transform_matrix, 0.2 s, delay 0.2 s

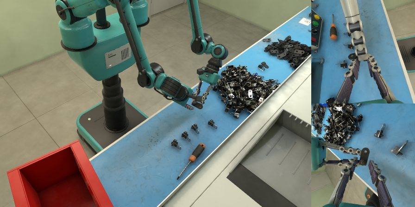R 596 58 92, 5 66 -75, 11 -75 -65, 38. L 600 92 75, 12 -57 -81, -99 -6 -10, 22. Camera 1002 -642 888, -47 51 -72, 70 71 5
right matrix: 0.992 0.112 0.055 0.596 0.049 -0.753 0.657 0.058 0.115 -0.649 -0.752 0.092; gripper: 0.038
left matrix: -0.008 -0.993 0.122 0.600 -0.821 -0.063 -0.568 0.092 0.571 -0.105 -0.814 0.075; gripper: 0.022

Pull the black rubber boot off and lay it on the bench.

right matrix: 0.992 0.112 0.055 0.597 0.049 -0.753 0.656 0.059 0.115 -0.648 -0.753 0.092; gripper: 0.000
left matrix: -0.007 -0.993 0.122 0.600 -0.821 -0.064 -0.568 0.092 0.571 -0.104 -0.814 0.076; gripper: 0.000
